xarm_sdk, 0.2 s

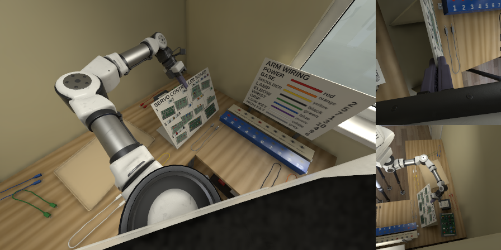R 779 -148 265, -27 -46 -85, -74 -47 49, 3. Base. Head -15 55. Camera 240 -19 688, 55 -15 -82, -26 -97 0
arm.set_servo_cartesian([778.8, -147.5, 264.5, 150.0, -12.4, -50.7])
arm.set_gripper_position(21)
base.move(0.0, 0.0, 0.0)
head.move(-15.0, 54.9)

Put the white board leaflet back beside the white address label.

arm.set_servo_cartesian([778.8, -147.5, 253.5, 149.7, -12.3, -50.7])
arm.set_gripper_position(2)
base.move(0.1, 0.0, 0.0)
